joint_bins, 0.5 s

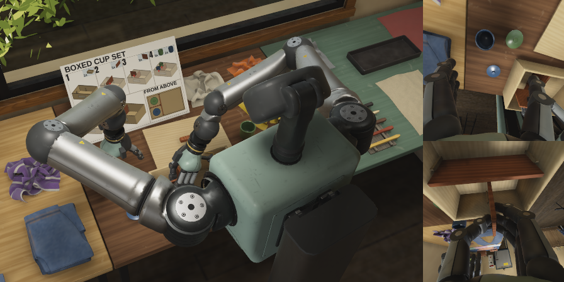R joints 82 24 -109 111 -42 -10 -4, 404 73 133, -3 49 -87, -99 9 8, 0, tips 0 -11 144, 23 7 146, 0 7 146, -23 7 146. L joints 103 35 -120 102 -66 5 -115, 523 202 180, 0 0 -100, 0 -100 0, 126, tips 0 76 145, 23 -74 147, 0 -74 147, -23 -74 147. Torso joints 798. Base. Camera -416 562 1554, 50 -38 -78, -55 -84 5

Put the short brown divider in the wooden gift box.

123 127 125 122 132 126 122 0 128 128 128 128 128 128 128 128 128 128 128 128 128 128 128 128 128 128 128 255 128 128 128 128 128 128 128 128 128 128 128 128 128 128 128 128
